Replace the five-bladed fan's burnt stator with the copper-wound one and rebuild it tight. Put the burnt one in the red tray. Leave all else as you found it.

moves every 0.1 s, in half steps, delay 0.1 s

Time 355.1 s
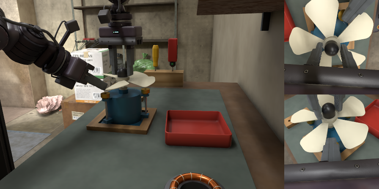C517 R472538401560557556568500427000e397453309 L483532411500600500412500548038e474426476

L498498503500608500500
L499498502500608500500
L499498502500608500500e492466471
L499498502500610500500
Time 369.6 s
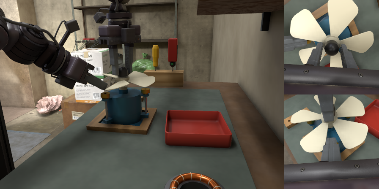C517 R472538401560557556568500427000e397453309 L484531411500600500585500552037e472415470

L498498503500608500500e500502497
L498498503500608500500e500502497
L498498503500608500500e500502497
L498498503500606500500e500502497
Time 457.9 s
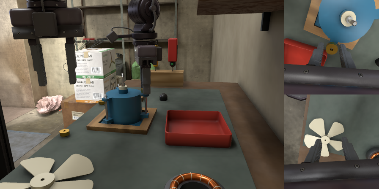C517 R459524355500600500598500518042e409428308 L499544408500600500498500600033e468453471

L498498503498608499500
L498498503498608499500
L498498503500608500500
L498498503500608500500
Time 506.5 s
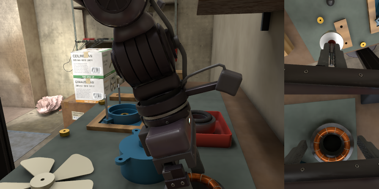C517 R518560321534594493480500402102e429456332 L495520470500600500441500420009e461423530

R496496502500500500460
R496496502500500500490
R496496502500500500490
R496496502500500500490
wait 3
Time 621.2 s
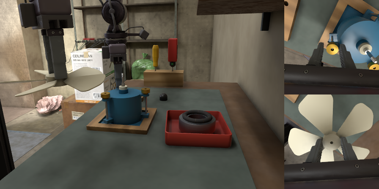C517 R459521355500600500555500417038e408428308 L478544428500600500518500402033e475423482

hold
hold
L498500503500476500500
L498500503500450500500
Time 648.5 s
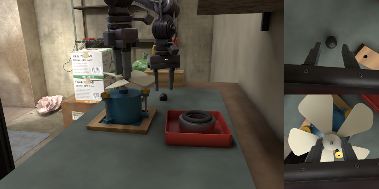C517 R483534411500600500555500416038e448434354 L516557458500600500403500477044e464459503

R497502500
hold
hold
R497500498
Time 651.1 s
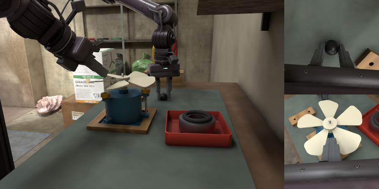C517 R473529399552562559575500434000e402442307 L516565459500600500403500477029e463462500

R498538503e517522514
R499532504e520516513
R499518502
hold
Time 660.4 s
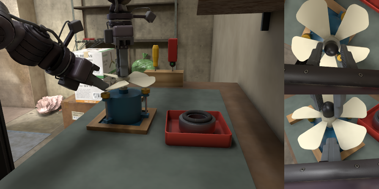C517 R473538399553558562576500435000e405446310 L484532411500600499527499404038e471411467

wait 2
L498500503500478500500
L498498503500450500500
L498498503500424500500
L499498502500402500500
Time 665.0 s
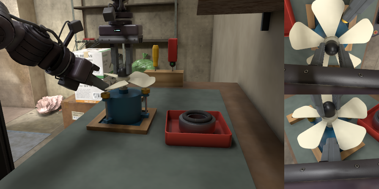C517 R473538399553558562576500435000e405447310 L484531411500600499412500547027e474426476

L500506503500608497500e496468476
L500506503500608497500
L500506503500608497500
L500506503498608499500
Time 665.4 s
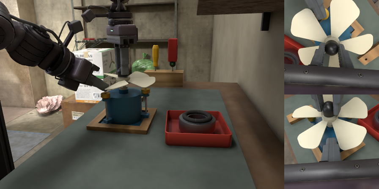C517 R473538399553558562576500435000e405447310 L483531411500600500466500594027e474420473

L500506503500608500500e495484481
L500506503498608499500e497494488
L500506503498610499500e499502494
L500506500498608499500e499506494
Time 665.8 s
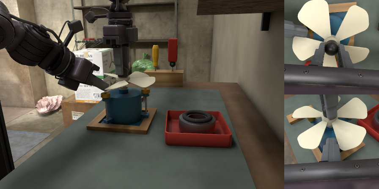C517 R473538399553558562576500435000e405446310 L483531412500600500555500583027e472415470

L500506500498608499500e502510501
L500506500498608499500e502510501
L500506500498608499500e499506494
R499500502 L499506502498608499500e499504494
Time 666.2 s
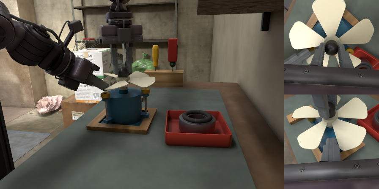C517 R473538399553558562576500435000e405446310 L484531412500600500597500526027e473415470

L499506502498608499500e502508501
L499506502498608499500e502510501
L499506502498608499500e497500490
L499506502498606499500
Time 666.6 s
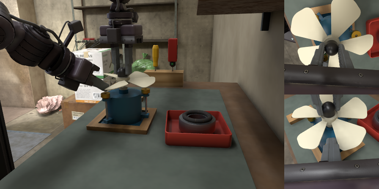C517 R473538399553558562576500435000e405447310 L484531412500600500578500438027e472414469

L499506502500586497500
L497506500500562497510
L499506502500536500500
L499506502500518500500
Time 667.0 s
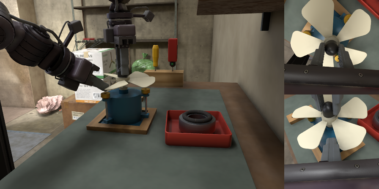C517 R473538399553558562576500435000e405447310 L484531411500600500531500405028e471411466

hold
hold
hold
hold
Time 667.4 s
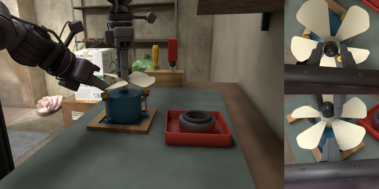C517 R473538399553558562576500435000e405447310 L484532411500600500526500403037e471411465

hold
hold
hold
hold
hold
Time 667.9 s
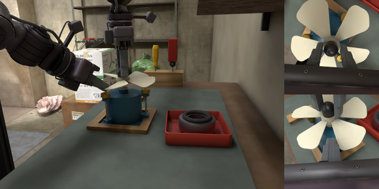C517 R473538399553558562576500435000e405447310 L484532411500600500526500404037e471411466

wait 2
L498500503500478500500
L499500504500450500500
L499498504500422500500
L499498502498402499500
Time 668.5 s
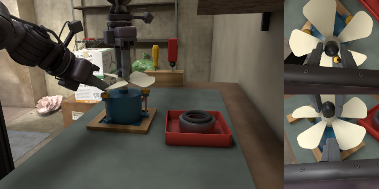C517 R473538399553558562576500435000e405447310 L484532412500600500559500419037e472414468

L498498503498394499500
L498498503500392500500
L498498503499392502500
L499498502500392500500
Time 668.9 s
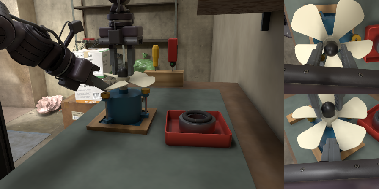C517 R473538399553558562576500435000e405447310 L484532412500600500599500488037e474421474

L499498502500392500500
L498500503500392500500
L498500503500392500500
L498498503500392500500
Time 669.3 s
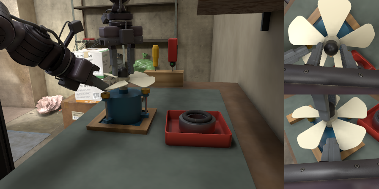C517 R473538399553558562576500435000e405447310 L484532412500600500582500557037e474427476

L498498503500392500500
L498498503500392500500
L499498502500392500500
L499498502500390500500e497518500
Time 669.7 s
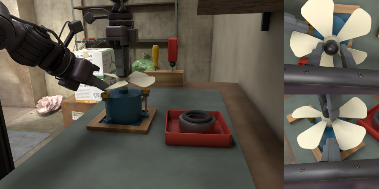C517 R473538399553558562576500435000e405447310 L484532412500600500512500599037e474435479

L498498503500392500500e500502497
L498498503500392500500e500502497
L498498503500390500500e500502497
L499498502500390500500e500496497
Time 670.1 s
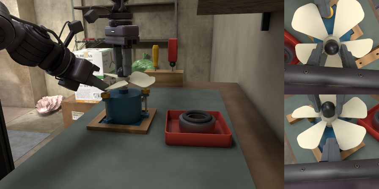C517 R473538399553558562576500435000e405447310 L484531412500600500434500576037e474437480

L499498502500392500500e499500494
L499498502500392500500e499502494
L496498502500392500500e500502497
L496498502500392500500e501496493
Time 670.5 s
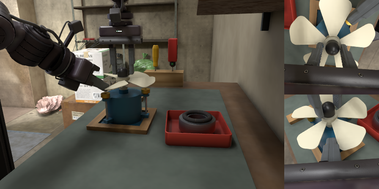C517 R473538399553558562576500435000e405447310 L484531412500600500400500492037e474437480

L498498503500390500500
L499498502500396500500e499500494
L498500503500414500500
L499498502498438499462e500504497
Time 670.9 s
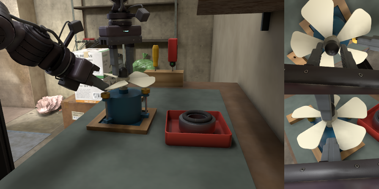C517 R473538399553558562576500435000e405446310 L484531411500600500429500430037e474437480

L498500503499464502500
hold
L498498503500518500500
L498498503498546499500
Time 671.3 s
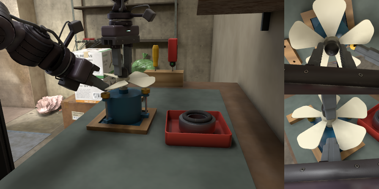C517 R473538399553558562576500435000e405447310 L484531411500600500442500419029e474437480

L498500503498576499500
L499502502501598498500e501476488
L499502502501606498500
L499504504500608500500e502472484
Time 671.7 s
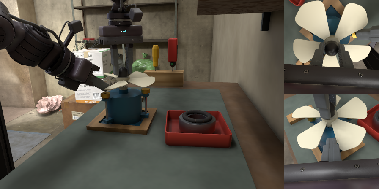C517 R473538399553558562576500435000e405446310 L484531411500600500403500474028e474433478

L499504504500610500500
L499504504500610497500
L499504504500608497500e498466480
L502504504500608497500
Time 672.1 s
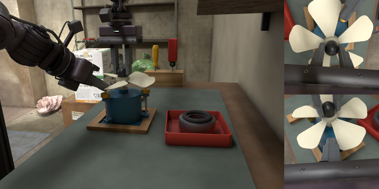C517 R473538399553558562576500435000e405447310 L483531411499600500416500555028e474425475

L500504503500608497500
L500504503500608497500
L500504503498610499500e493468474
L500504503500610500500
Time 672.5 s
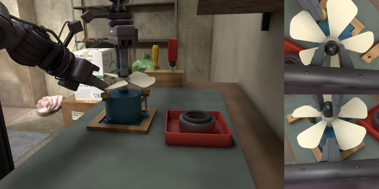C517 R473538399553558562576500435000e405447310 L483531411500600500485500599028e473417471

L500504503500608497500e497490488
L500504503498608499500e502506501
L500504503498608499500e502508501
L500504503498608499500e500504497
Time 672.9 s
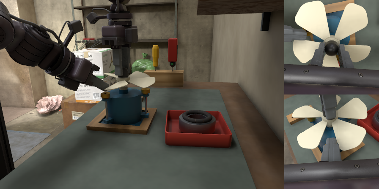C517 R473538399553558562576500435000e405446310 L483531412500600500563500578028e473416470

L500504503501608498500e499506494
L500504503501608498500e499506494
L500504503498608499500e500504497
L500504503498610499500e499504494
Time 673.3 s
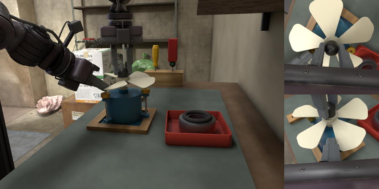C517 R473538399553558562576500435000e405447310 L484532412499600500600501506028e473415470

L499504502500610497500e499504494
L499504502500608497500e499504494
L499504502500608497500e502508501
L500504503498604499500
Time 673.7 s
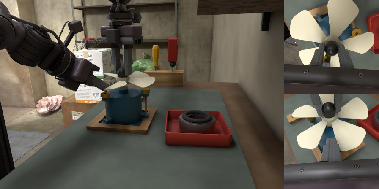C517 R473538399553558562576500435000e405447310 L484532412500600500578500437028e472415469

L499504502498586499500e495490486
L499504502500562497510
L499504502498538499500
L499504502500518500500
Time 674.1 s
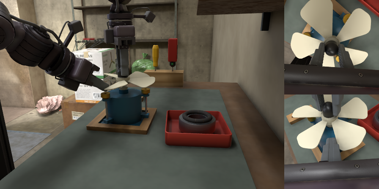C517 R473538399553558562576500435000e405447310 L484532412500600500528500404032e472412468

hold
hold
hold
hold
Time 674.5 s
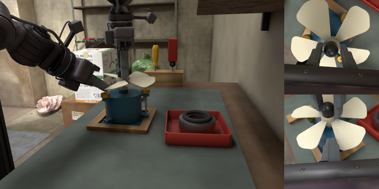C517 R473538399553558562576500435000e405447310 L484532412500600500526500403038e471413467

hold
hold
hold
L498500503498476499500
L498500503498450499500
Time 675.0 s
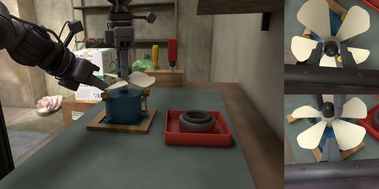C517 R473538399553558562576500435000e405447310 L484532411500600500529500404038e472413468

L498498503500424500500
L498498503500402500500
L496498502499394502500
L498498503499392502500
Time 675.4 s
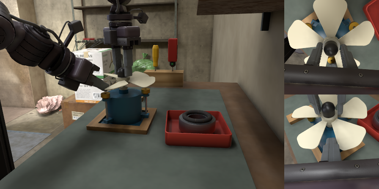C517 R473538399553558562576500435000e405447310 L484532412500600500580500440038e473419472

L500498503500392500500
L499498502500392500500
L498498503500390500500
L498500503500392500500
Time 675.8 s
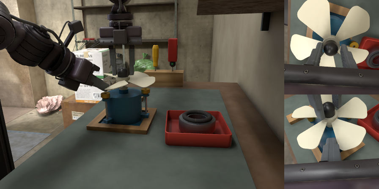C517 R473538399553558562576500435000e405447310 L484532412500600500598500519038e474427477

L498500503500392500500
L498498503500392500500
L498498503500392500500
L499498502500392500500
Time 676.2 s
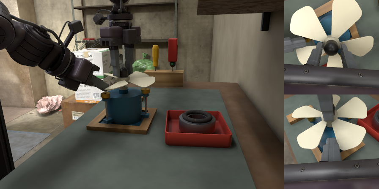C517 R473538399553558562576500435000e405447310 L484532412500600500551500586038e474435480

L499498502500392500500e497520500
L498498503500392500500e500502497
L496498502500392500500e500500497
L497498500500392500500e499500494
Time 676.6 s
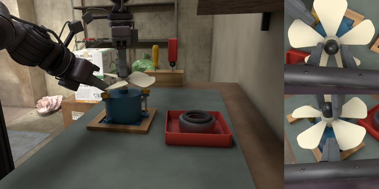C517 R473538399553558562576500435000e405447310 L484532412500600500481500598038e474437480

L498498503500392500500e499504494
L499498502500392500500e499502494
L498498503500390500500e500498497
L498498503500390500500e500500497
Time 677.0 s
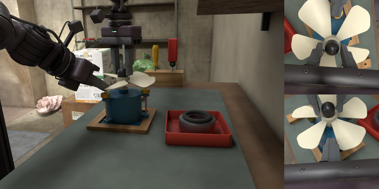C517 R473538399553558562576500435000e405447310 L484532411500600500409500542038e474437480

L498498503499392502500e500500500
L499498502499392502500e500502497
L499498502500392500500e499500494
L498498503500396500500e500502497
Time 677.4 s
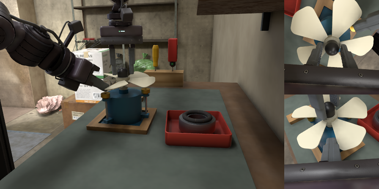C517 R473538399553558562576500435000e405446310 L484531411500600500408500461038e474437480

L498498503500414500500
L498498503500438500462e501496493
L499498504500464500500
L499498502
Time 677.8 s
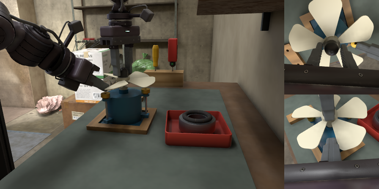C517 R473538399553558562576500435000e405446310 L484531412500600500444500417038e474436480

L498500503500516500500
L498500503500546500500
L498502503500576500500e502478491
L498502503500598500500
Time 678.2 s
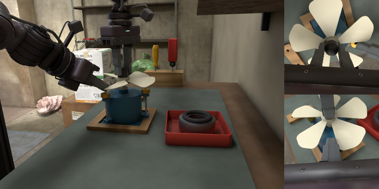C517 R473538399553558562576500435000e405447310 L484531411500600500428500431028e474434479

L498504503500608500500
L499504504500608500500e501470483
L499506504498608499500
L499506504498608499500
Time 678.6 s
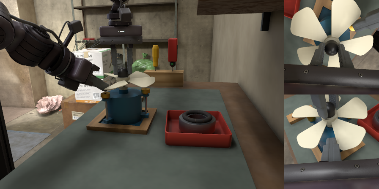C517 R473538399553558562576500435000e405446310 L484531411500600500400500505028e474427477

L500506503501610498500
L500506503501610498500e497468475
L500506503498608499500
L500506503498608499500
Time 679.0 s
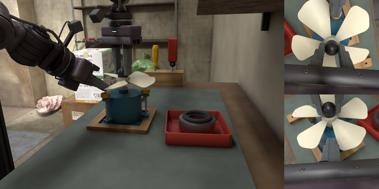C517 R473538399553558562576500435000e405447310 L484531411499600500437499578028e474420472

L500506503500608497500
L500506503498610499500e495484483
L500506503498610499500e500498497
L500506503498608499500e500506497
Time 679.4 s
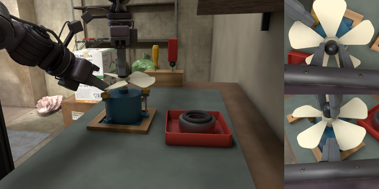C517 R473538399553558562576500435000e405446310 L483531412500600500516500599028e473416470

L500506503498608499500e500504497
L500506503498610499500e500504497
L500506503498608499500e502508501
L500506503498608499500e502510501
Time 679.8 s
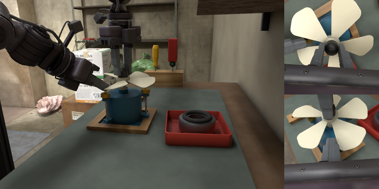C517 R473538399553558562576500435000e405447310 L484532412500600500584500554028e473416470

L499506502498608499500e499506494
L499506502500608497500e499504494
L499506502500610497500e501510498
L500506503498610499500e502508501
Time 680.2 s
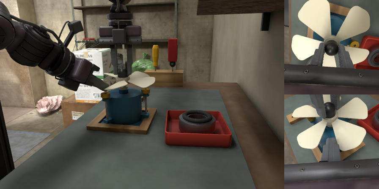C517 R473538399553558562576500435000e405446310 L484532412500600500597500474028e473416470

L500506503498608499500e497498490
L499506502500604497500
L499506502500586497500
L499506502500562500510
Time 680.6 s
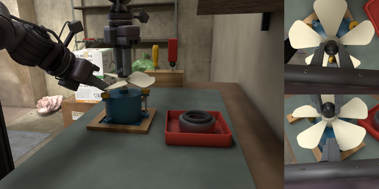C517 R473538399553558562576500435000e405447310 L484532412500600500549500413028e471412467

L499506502500536500500
L498506503498518499500
L498506503
hold
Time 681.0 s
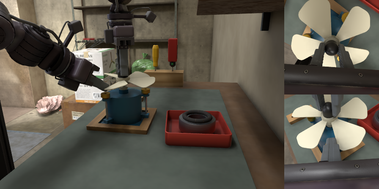C517 R473538399553558562576500435000e405447310 L484532412500600500526500404034e471411466

hold
hold
hold
hold
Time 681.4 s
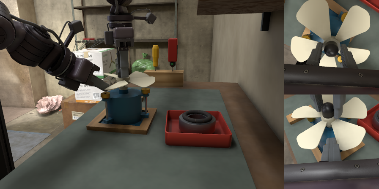C517 R473538399553558562576500435000e405446310 L484533412500600500526499403038e471411466

hold
L499500502500476500500
L499498502500450500500
L498498503500424500500
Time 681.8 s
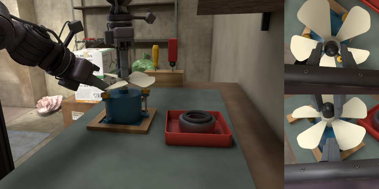C517 R473538399553558562576500435000e405447310 L484533411500600500538500408038e472413467

L498498503500402500500
L498500503500394500500
L499498502500392500500
L499498502500392500500
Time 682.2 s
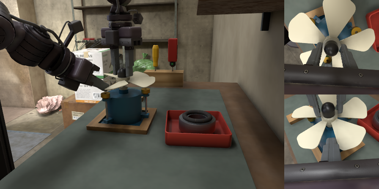C517 R473538399553558562576500435000e405447310 L484532412500600500591500458038e473420472

L499498502500392500500
L498498503500392500500
L498498503500392500500
L498500503498392499500
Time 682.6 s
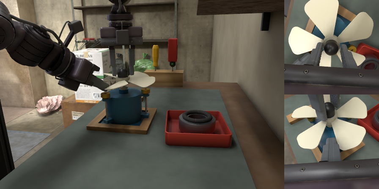C517 R473538399553558562576500435000e405446310 L484532411500600500592500539038e474428476

L498500503498392499500
L498498503500392500500
L499498502500392500500
L499498502500392500500e496526505
